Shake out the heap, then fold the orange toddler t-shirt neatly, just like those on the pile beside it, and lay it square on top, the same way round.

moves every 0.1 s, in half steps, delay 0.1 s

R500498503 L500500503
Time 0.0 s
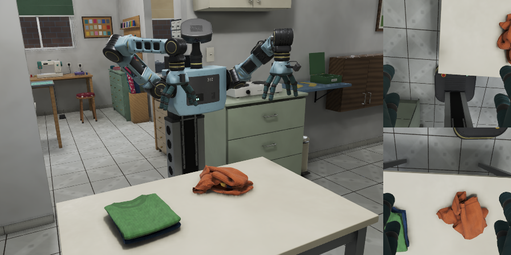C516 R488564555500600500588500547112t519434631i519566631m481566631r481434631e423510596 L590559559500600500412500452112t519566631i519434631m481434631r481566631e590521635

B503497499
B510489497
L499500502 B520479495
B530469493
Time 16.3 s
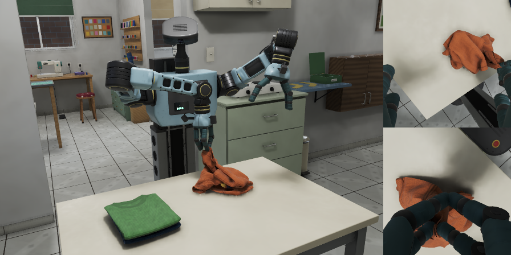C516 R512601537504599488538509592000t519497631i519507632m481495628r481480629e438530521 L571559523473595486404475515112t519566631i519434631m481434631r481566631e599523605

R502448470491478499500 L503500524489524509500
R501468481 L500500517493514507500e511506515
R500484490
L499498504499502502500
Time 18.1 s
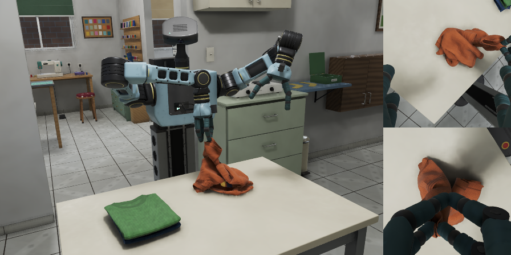C516 R513593532507599484527513595000t519497631i519507632m481495628r481480629e436528522 L571559526466593484409471529112t519566631i519434631m481434631r481566631e602524609

R499460492491490499500e490480510 L506500512510478510500
R499448487487486498500 L509500516512468514500
R499440484485484497500 L509500518516464516500
R499436484485484497500 L509500518516460516500
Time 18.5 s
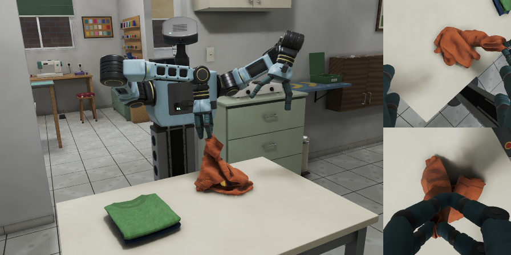C516 R513587530509598480522518596000t519497631i519507632m481495628r481480629e434525524 L572559528463592484408465515112t519566631i519434631m481434631r481566631e603525611

R498434482485484497500 L509502518517460517500
R498434482486484500500 L507502517517460517500
R500434483484482499500 L509502518516460519500
R499434484484482499500 L507502517516460519500
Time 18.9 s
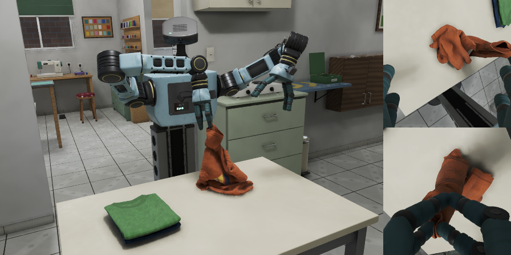C516 R513577527512596474514525596000t519497631i519507632m481495628r481480629e432522526 L574559531458589484410456492112t519566631i519434631m481434631r481566631e605526615

R498432486485482497500 L507502517515460517500
R498432486485484497500 L505502518516460516500e508502520
R498432486485484497500 L505502518517460517500e507502522
R498434486484484499500 L503502517517462517500e507502522
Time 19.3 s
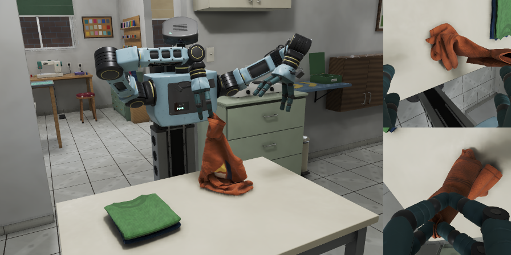C516 R513566524516593467505532594000t519497631i519507632m481495628r481480629e429520528 L575559533453586482420450468112t519566631i519434631m481434631r481566631e606527619

R498434486484484499500 L504502515516460519500e508506523
R498432486484484499500 L503502517516460519500
R498432489485484497500 L501504516517460517500
R498432489485484497500 L500504514517462517500
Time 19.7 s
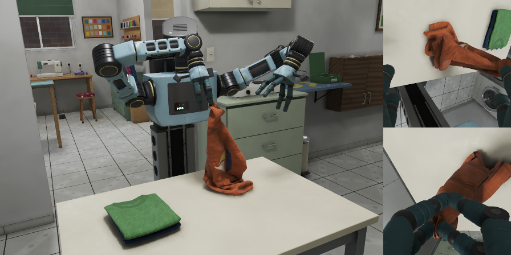C516 R513556522520590461497540591000t519497631i519507632m481495628r481480629e428517530 L576560535449583479434446447112t519566631i519434631m481434631r481566631e608528623

R495432489485484497500 L498504513517462517500
R496432488485486497500 L498504513519462518500
R495432489485488497500 L498504513521464519500
R497432491485490497500 L498504513522466520500
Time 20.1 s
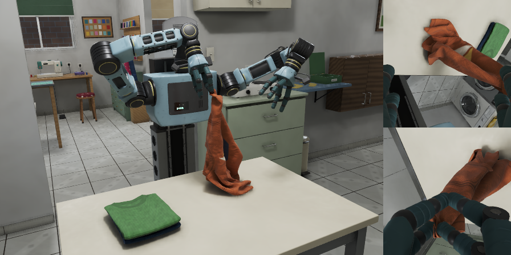C516 R513545520525586456490547588000t519497631i519507632m481495628r481480629e426516531 L576561537446580476453447430112t519566631i519434631m481434631r481566631e609530626

R497432491485490497500e496482517 L498504513524468522500
R497432491485490497500 L496504512525468520500
R497430491485490497500 L496504512525466520500
R496430492486492495500 L496504512525466520500
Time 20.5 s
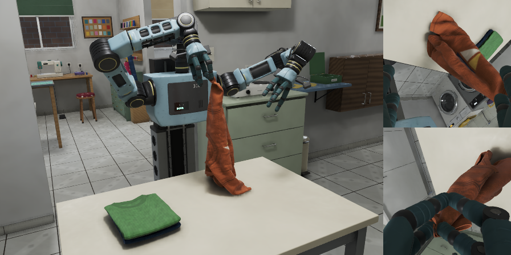C516 R513534518529582451486554583000t519497631i519507632m481495628r481480629e426513534 L576562539441577476473453416112t519566631i519434631m481434631r481566631e610531628

R496430492485492494500 L496506512524466522500
R496430492485492494500 L496506512524468522500
R497430491483492496500 L496506512524468522500
R496430492485490497500 L496506512524468522500
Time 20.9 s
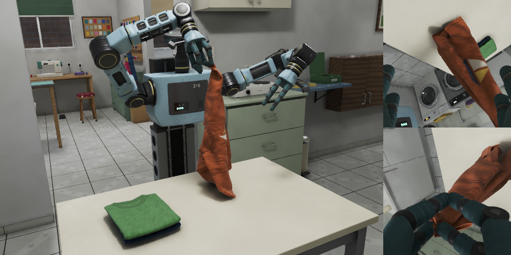C516 R513523516533578446483561578000t519497631i519507632m481495628r481480629e426511536 L575563540437574475494463407112t519566631i519434631m481434631r481566631e611533631

R496430492485490497500 L496508512525466520500
R495430494486490495500 L494508513525466520500e509522516
R496428492485492494500 L494508513525468520500e510528514
R495428494485492494500 L495506511524468522500
